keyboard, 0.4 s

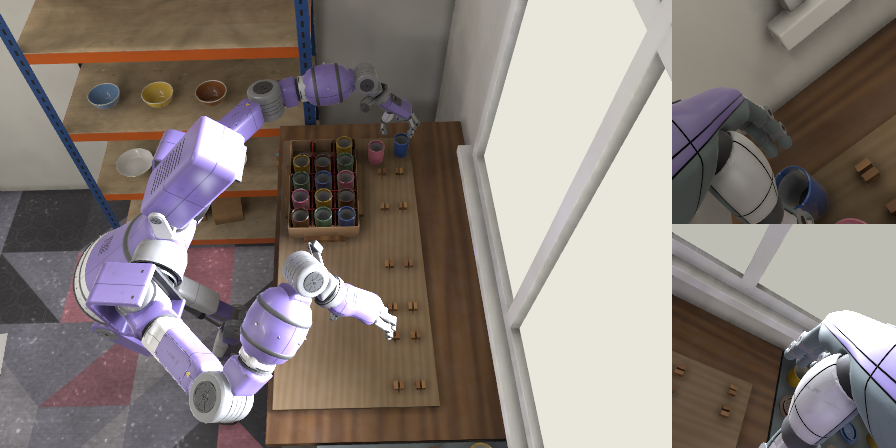R 32 1149 538, 0 100 0, 99 0 -16, 96, tips 15 -12 123, 21 106 124, 4 106 125, -13 107 122. L 164 1373 1276, 0 100 -1, -100 0 8, 62, tips 15 -8 124, 24 -85 126, 7 -85 126, -10 -41 65. Base. Camera 1506, -2 83 56, 100 2 0

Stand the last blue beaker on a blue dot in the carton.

L> d16 f30 w17 q4
